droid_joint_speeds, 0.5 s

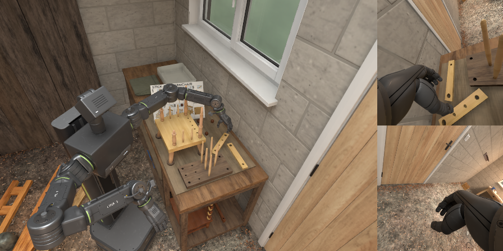R joints 126 49 -120 127 69 -73 90, 481 -173 302, 0 0 -100, 99 -17 0, 22, tips 12 22 105, 18 56 105, 3 57 105, -11 57 102, -23 59 92. L joints 99 82 -105 72 103 -56 -19, 497 576 218, -11 1 -99, -99 9 11, 57, tips 12 -5 105, 18 -74 106, 3 -74 105, -10 -74 102, -23 -75 92. Torso joints 685. Base. Camera 760 -499 1243, -32 66 -68, 89 45 2

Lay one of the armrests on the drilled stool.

[0.00, 0.00, 0.00, 0.00, 0.00, 0.00, 0.00, 0.73, 0.000, 0.000, 0.000, 0.000, 0.000, 0.000, 0.000, 0.000, 0.000, 0.000, 0.000, 0.000, 0.000, 0.000, 0.000, -0.49, -0.18, -0.18, -0.38, 0.88, 0.38, -0.59, 0.31, 0.000, 0.000, 0.000, -0.002, 0.001, -0.002, 0.000, 0.000, 0.000, 0.000, 0.000, 0.000, 0.000, 0.000, 0.000, 0.000, 0.000, 0.000, 0.000]
